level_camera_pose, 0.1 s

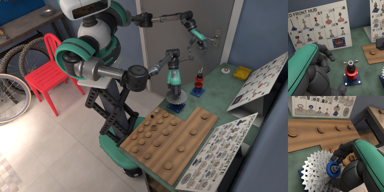R 108 850 790, 2 100 -2, -3 -2 -100, 35, tips 5 21 123, 24 70 125, 6 72 125, -10 43 56, -22 42 51. L 242 724 977, -19 90 -38, -89 1 46, 40, tips 15 -9 117, 15 -85 118, 6 -43 75, -9 -40 66, -21 -39 60. Base. Camera 995, -8 74 67, 99 10 0
R527713448502600498497498400035t500500500i500500500m500500500r500500500l500500500 L561681494481590462411501546040t500500500i500500500m500500500r500500500l500500500 B500500500

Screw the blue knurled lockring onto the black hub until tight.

R527713448501600499540498408042t501496500i500506500m500505500r500500501l500500501 Lt500499500r500500499
